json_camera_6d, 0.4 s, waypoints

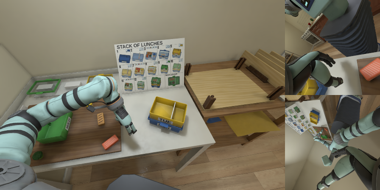R 455 45 -141, -71 -70 10, -56 64 53, 81, tips 13 -10 103, 18 89 104, 3 90 105. L -70 141 503, 0 63 77, -74 -52 42, 45, tips 13 -11 104, 20 -68 106, 5 -68 105. Base. Head 16 42. Camera 570, -3 -66 -75
{"right": {"position": [0.455, 0.045, -0.141], "rotation": [0.436, -0.320, 0.841, -0.557, 0.639, 0.531], "gripper": 0.081, "thumb": [0.013, -0.010, 0.103], "index": [0.018, 0.089, 0.104], "middle": [0.003, 0.090, 0.105]}, "left": {"position": [-0.070, 0.141, 0.503], "rotation": [-0.667, 0.578, -0.469, -0.745, -0.515, 0.424], "gripper": 0.045, "thumb": [0.013, -0.011, 0.104], "index": [0.020, -0.068, 0.106], "middle": [0.005, -0.068, 0.105]}, "base": [0.000, 0.000, 0.000], "head": [0.281, 0.727]}

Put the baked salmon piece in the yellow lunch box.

{"right": {"position": [0.454, 0.045, -0.141], "rotation": [0.436, -0.320, 0.841, -0.557, 0.638, 0.532], "gripper": 0.081, "thumb": [0.013, -0.010, 0.103], "index": [0.018, 0.089, 0.104], "middle": [0.003, 0.090, 0.105]}, "left": {"position": [-0.149, 0.189, 0.509], "rotation": [-0.765, 0.495, -0.412, -0.643, -0.621, 0.448], "gripper": 0.045, "thumb": [0.013, -0.011, 0.104], "index": [0.020, -0.068, 0.106], "middle": [0.005, -0.068, 0.105]}, "base": [0.000, 0.000, 0.000], "head": [0.280, 0.726]}
